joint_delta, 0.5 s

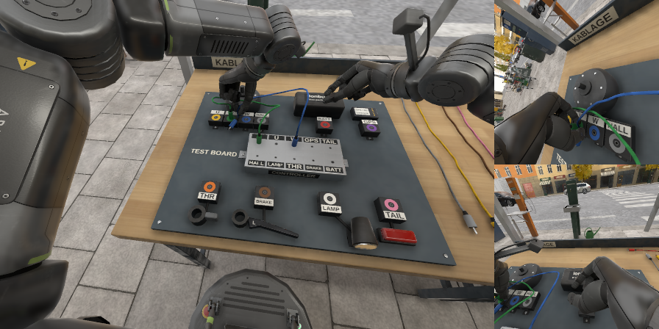R joints 101 56 -83 111 69 -49 87, 573 -132 129, 12 66 -74, 98 -17 0, 2, tips 15 34 125, 16 59 126, 6 44 74, -10 40 66, -21 39 59. L joints 121 5 -120 70 93 -95 98, 581 95 62, -26 13 -96, -68 -72 9, 0, tips 15 -35 123, 16 -57 124, 6 -44 73, -10 -41 64, -21 -40 58. Torso joints 187. Base. Camera 150 9 418, 56 9 -82, 12 -99 -2

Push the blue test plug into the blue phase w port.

R500500500500500500500501t500500500i500500500m500500500r500500501l500500500 L500500500500500500500499t500497501i500502501m500500501r500500502l500501502 B500500500
